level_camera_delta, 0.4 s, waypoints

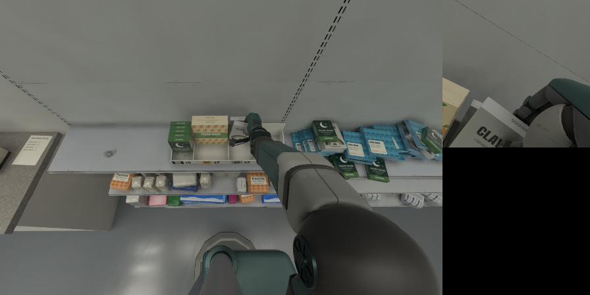R 105 592 412, -15 92 36, 22 -32 92, 16, tips 16 34 124, 20 63 125, 4 65 124. Base. Head 90 62. Camera 890, 0 88 47, 100 0 0

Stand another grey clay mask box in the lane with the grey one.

R501519505499497495485t503521492i500485495m500496498 B500500500 E499500
